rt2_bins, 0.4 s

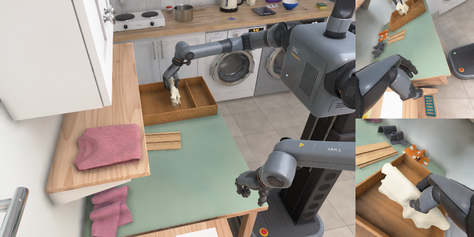R 549 -454 935, -16 8 -98, 98 10 -16, 5, tips 17 37 123, 25 58 124, 6 58 124, -14 58 121. L 393 296 962, -10 19 -98, -43 88 21, 43, tips 17 -17 124, 26 -77 125, 6 -76 125, -13 -40 67. Base. Camera 681 720 1699, -9 -76 -64, -99 16 -5

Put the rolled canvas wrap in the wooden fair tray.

0 156 129 105 124 131 128 255 128 128 128 128 128 128 128 128 128 128 128 128 128 128 128 128 128 128 142 128 128 128 128 128 128 128 128 128 128 128 128 128 128 128
